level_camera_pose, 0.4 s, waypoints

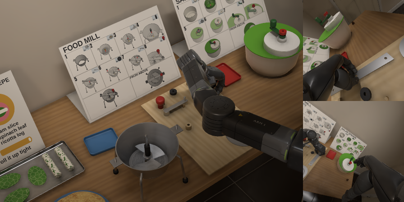R 458 908 1307, 0 100 0, -41 0 91, 96, tips 15 -12 123, 21 106 124, 4 106 125, -13 107 122, -28 104 102. L 158 1323 1390, 0 100 0, -82 0 -57, 12, tips 15 -33 124, 21 -59 125, 4 -62 126, -13 -56 122, -28 -58 109. Base. Camera 1350, -4 70 72, 100 6 0
R615727577500600500459500591096t500500500i500500500m500500500r500500500l500500500 L540831597500600500418500443012t500500500i500500500m500500500r500500500l500500500 B500500500

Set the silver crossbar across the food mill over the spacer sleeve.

L540829597500600500418500443000t501487496i500507498m500505498
